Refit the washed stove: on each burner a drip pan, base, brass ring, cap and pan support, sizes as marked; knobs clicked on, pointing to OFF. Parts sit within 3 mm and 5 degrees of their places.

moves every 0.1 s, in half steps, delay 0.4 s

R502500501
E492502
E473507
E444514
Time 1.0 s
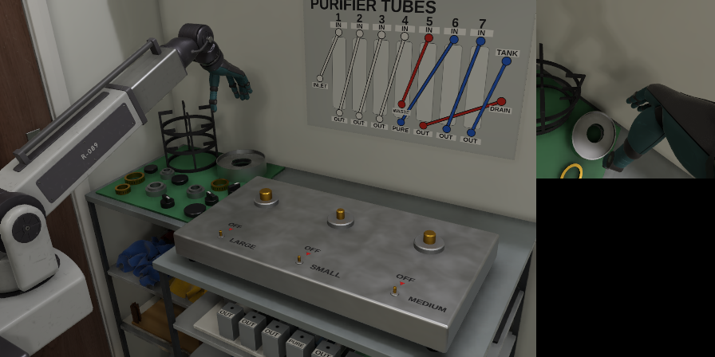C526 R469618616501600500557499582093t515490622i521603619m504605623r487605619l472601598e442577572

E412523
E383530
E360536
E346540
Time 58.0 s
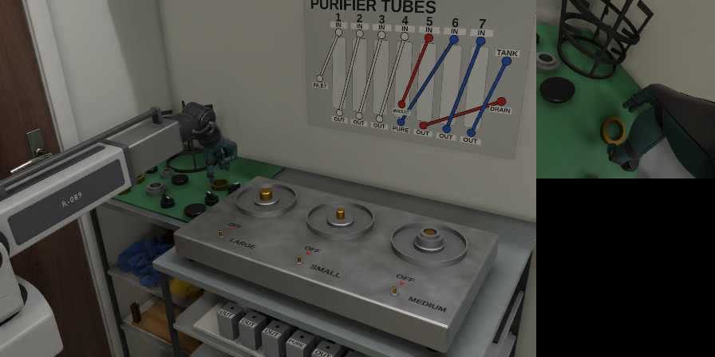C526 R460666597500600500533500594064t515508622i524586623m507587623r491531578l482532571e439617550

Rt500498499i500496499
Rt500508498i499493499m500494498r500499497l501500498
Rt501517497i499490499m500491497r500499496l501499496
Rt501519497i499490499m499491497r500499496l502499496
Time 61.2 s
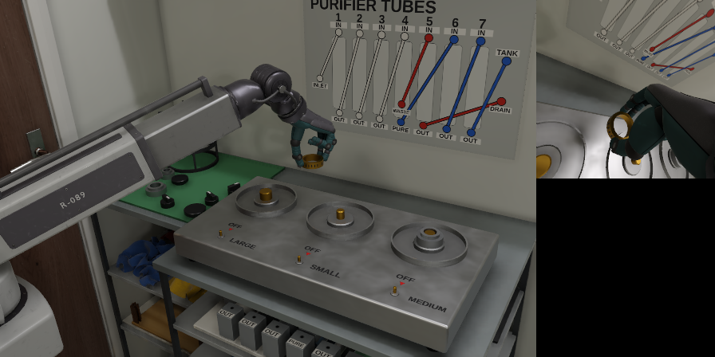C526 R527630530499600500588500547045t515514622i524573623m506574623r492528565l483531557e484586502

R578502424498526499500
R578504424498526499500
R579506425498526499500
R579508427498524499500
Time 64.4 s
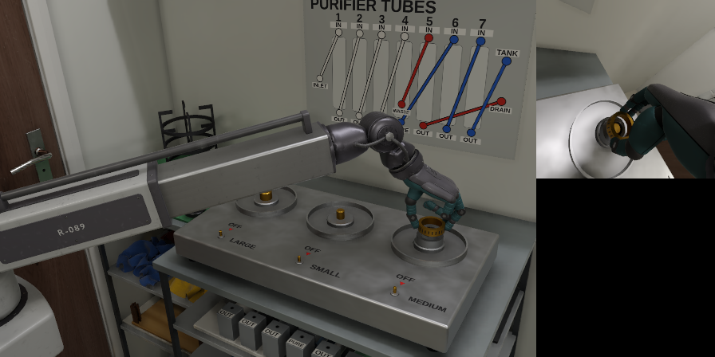C526 R577645480500600500600500492045t515514622i524574623m506574623r492529564l483531557e524598475

R499510502
R499506502
R499504502
hold
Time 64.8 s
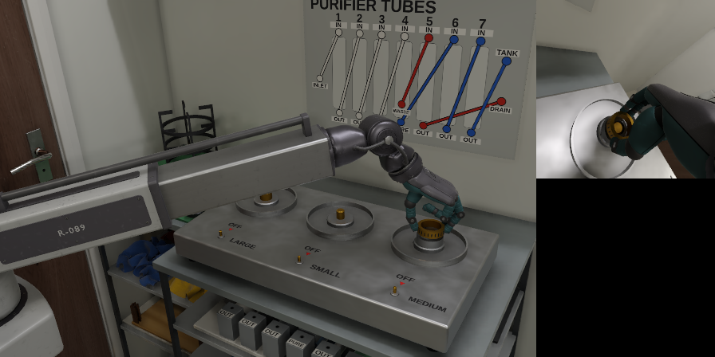C526 R577647480500600500600500492045t516514622i524574623m506574623r492529564l483531557e524599475

hold
R501500503t500510499i499494500m500494499r500500499
R502498501t500501500i500501500m500501500r500500499l500500499
R500498500t500499500r499500500l499500500
R499496502r499500500l500500501
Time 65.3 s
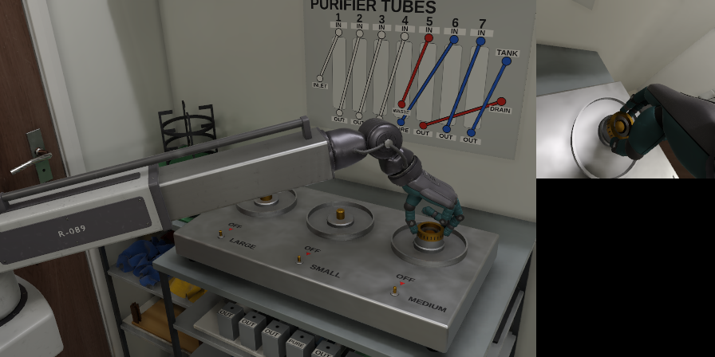C526 R577647480500600500600500492045t516514622i524574623m506575623r492529564l483531557e524600475

R498480504t500499500i500500499m500501500r500500501l500500501
R494462506i500501500r501500500l501500500
R471452520t500495499i500505500m500505499r501500500l501500501
R448454538t500493500i500510501m500510500r500500504l500500506
R426468553500502500500t500492500i500512500m500512500r499502509l500500509
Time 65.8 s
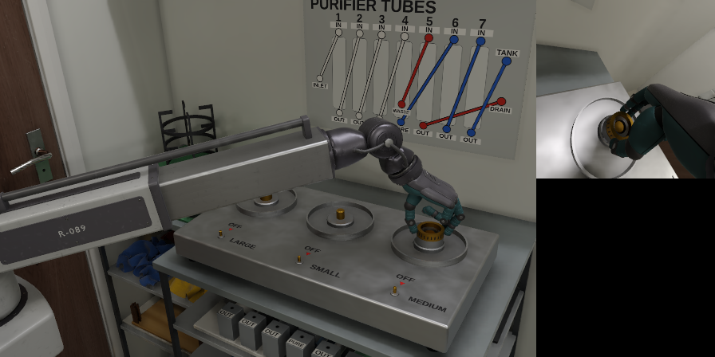C526 R577645480500600500600500492049t516512622i524575622m507577623r492528565l482531557e524599475

R414480562t500491500i500512499m500512500l500500505
R408492564t500492500i500510499m500510500r499501504l500501507
R409498567499502502500t500495500r499501503l500501506
R409502567t500499500r500501503l500501506
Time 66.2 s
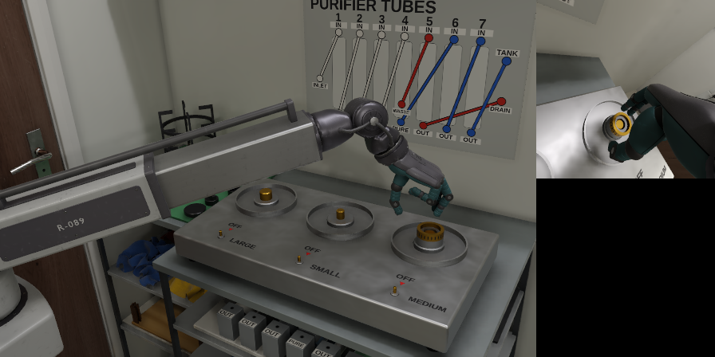C526 R567637487500600501600500491064t516506622i524585623m507586623r492529569l482531561e514591481

R409504567500502500500r500501503l500501502
R409506567500502500500l500501502
R409508567499502502500r500500501l500501502
R410510565499502502500
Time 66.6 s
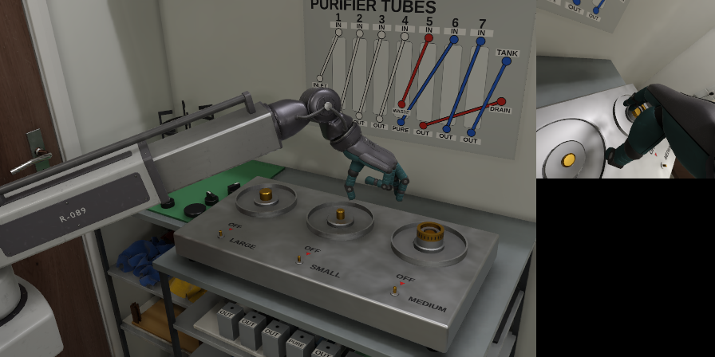C526 R547636501500600500600500490081t515499622i524595622m507595623r491531576l482531568e495591492

R410510565501502503500
R408510564501502503500
R410510565
R410510565500502500500
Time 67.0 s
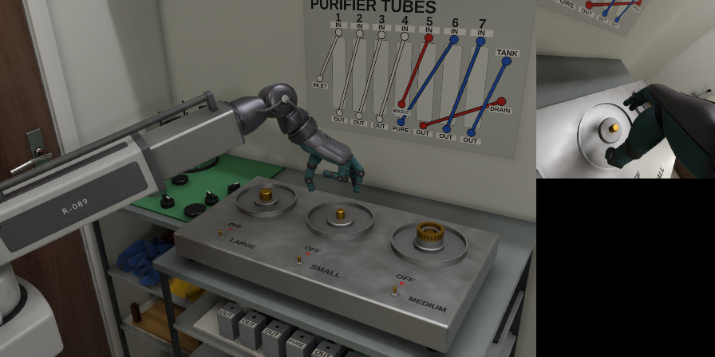C526 R527637515501600500599499488081t515499622i524595622m507595623r492531578l482532570e477593504

R410510565
R410510565501502503500
R410510565501502503500
R412510566
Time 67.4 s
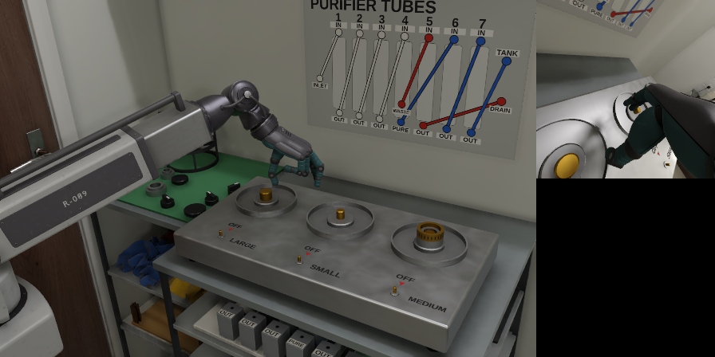C526 R507639529501600500599499487081t515499622i524595622m507595623r492531578l482532570e459595515

R410510565499502502500
R410510565
R410510565501502503500
R413510564
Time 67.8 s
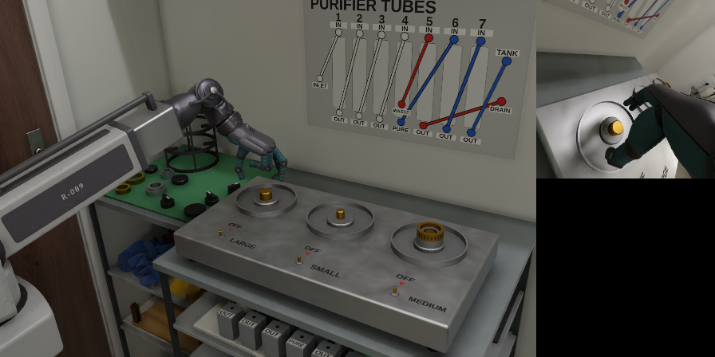C526 R485642545501600500599499485081t515499622i524595622m507595623r492531578l482532570e442597526

R412510566502502501500
R412510566500502500500
R410510565499502502500
R411512563
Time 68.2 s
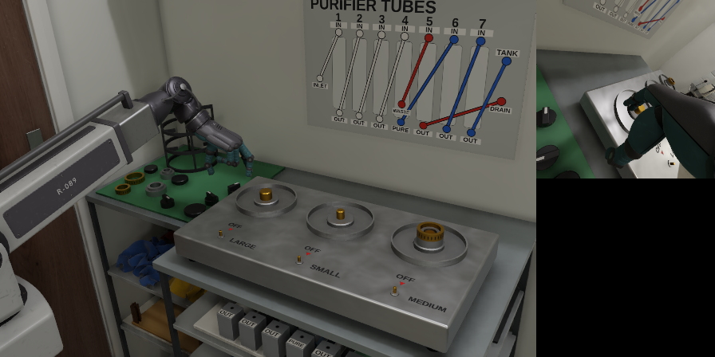C526 R467644557500600500599500484081t515499622i524595622m507595623r492531578l482532570e425598538

R413514564501502503500
R413516564
R413518564501502503500
R413522564
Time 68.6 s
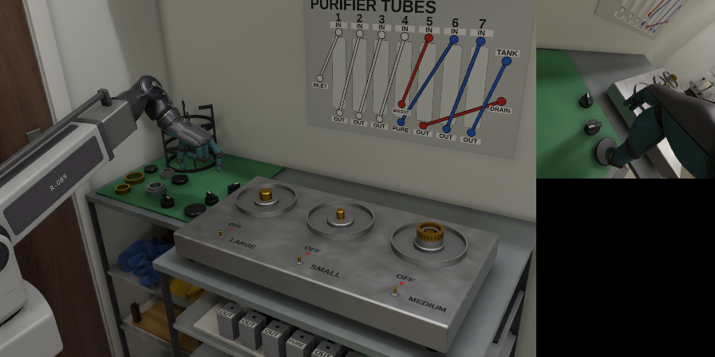C526 R447646571501600500598499482081t515499622i524595622m507595623r492531578l482532570e409600550

R416528562500502500500
R425538555
R439546545
R466542525501500503500
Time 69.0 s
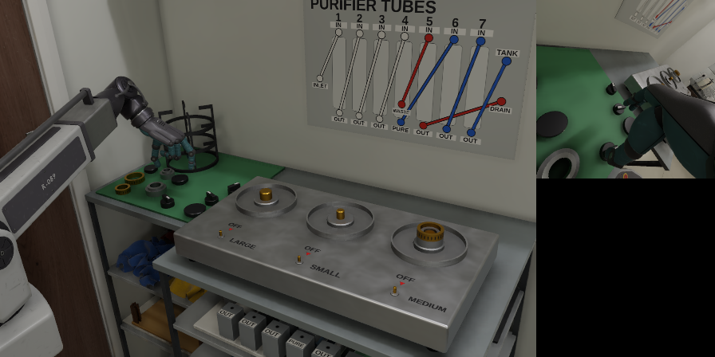C526 R428650585500600500598500480081t515499622i524595622m507595623r492531578l482532570e393603563

R490532510
R501518503
hold
hold
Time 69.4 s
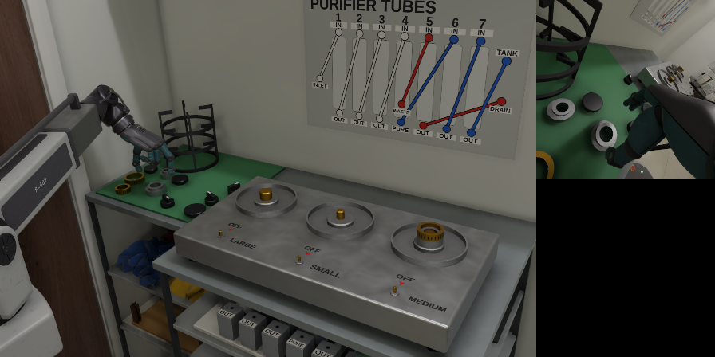C526 R414659594501600500598499480081t515499622i524595622m507595623r492531578l482532570e382611572

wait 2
R503500499
hold
R504500497
R506500497
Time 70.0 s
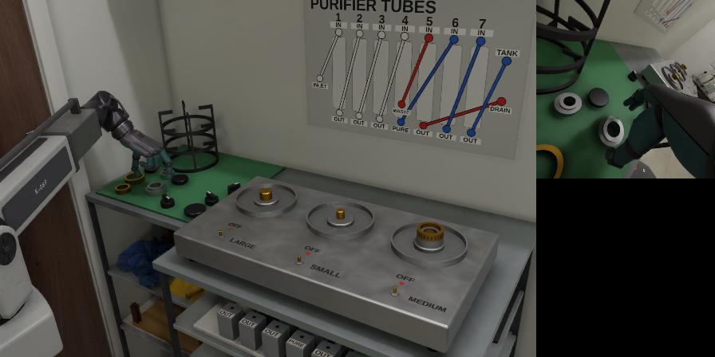C526 R414661595500600500598500480081t515499622i524595622m507595623r492531578l482532570e382612572

hold
R503500499
hold
R502502501t500501500i499499501
R502512501t500505500i499495501m500496500
R503524504t500508500i500492501m500493500
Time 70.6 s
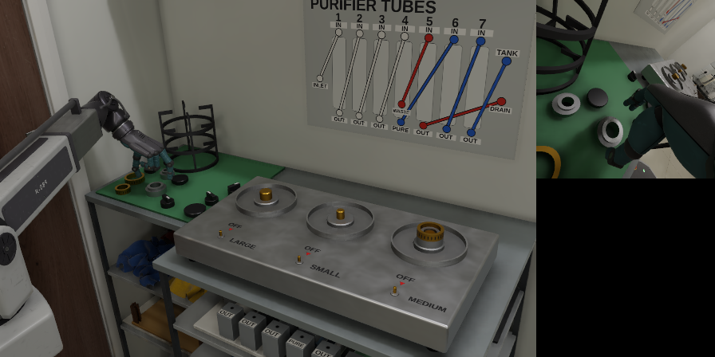C526 R415661594500600500598500480081t515499622i524595622m507595623r492531578l482532570e383612571

R503538504t499510500i500490501m500490500
R502544501t499510500i500489501m500489500
R502538501t500508500i500494500m500489500
R503526499t500506500m500495500
Rt500494500m500496500
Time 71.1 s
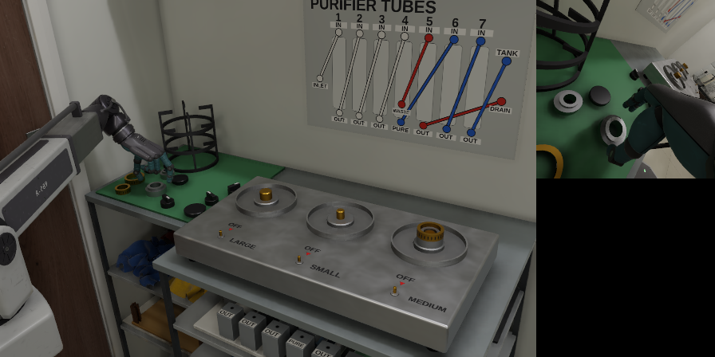C526 R415666595500600500598500480066t515506622i524587623m507589623r492531578l482532570e383617572

R503504499t500496500i500501500m500499500
Rt500505499i500497500m500495499r500500498l501500499
Rt501515498i499493500m500492498r500499496l501499496
R502500501t501520497i499490499m499489497l502499496
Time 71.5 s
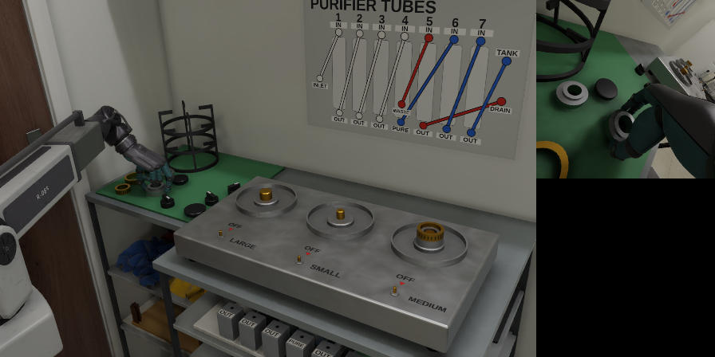C526 R414672595500600500598500480055t515510622i524581623m507581623r492531578l482532570e382622572

Rm499489497r500499496l502499496
R503498499t501520497i499489499m500485497r500499496l502500496
R504484497r500499496l501499496
R509468496t500520496m500486497r500499496l501499496
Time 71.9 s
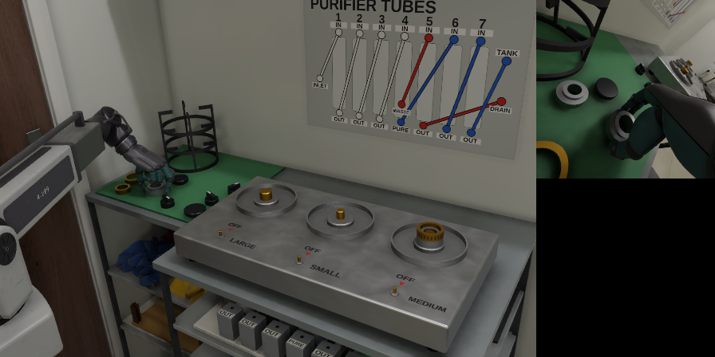C526 R414672595500600500598500480052t516512622i523579623m506579623r492531575l482532567e382622572

R526452485500496500500r500499496l500499496
R546442470500490500500
R562442456500486500500t500519496i499491499m500488497r500499496l500500498
R573448449500484500500
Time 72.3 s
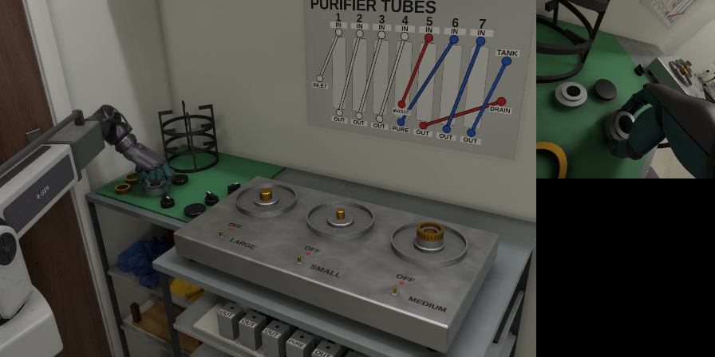C526 R416668594500600500598500480051t516512623i524578623m506578623r492529571l484530561e383619572

R579456447500482500500t500518496r500500496l500501498
R580460445500482500500r500500496
R582462445500482500500
R583466443500482500500r500500497
